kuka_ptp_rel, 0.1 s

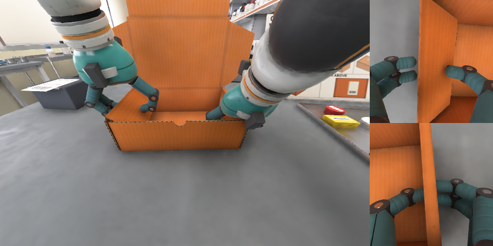R joints 104 47 -113 126 -141 68 31, 453 -109 11, 58 0 -82, -1 -100 -1, 5, tips 0 -10 128, 12 11 130, -12 12 130. L joints 86 57 -79 121 -116 76 -1, 450 121 49, 33 -4 -94, 3 -100 5, 40, tips 0 29 129, 12 -29 130, -12 -28 130. Torso joints 472. Base. Head 0 34. Camera 196 0 191, 83 0 -56, 0 -100 0

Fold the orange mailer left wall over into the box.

R: PTP_REL {A1 0.12, A2 0.07, A3 0.04, A4 0.11, A5 0.03, A6 0.08, A7 0.01}
R: GRIP(0.0)
L: PTP_REL {A1 -0.63, A2 -0.45, A3 -1.58, A4 2.04, A5 -5.96, A6 1.31, A7 3.36}
L: GRIP(35.9)
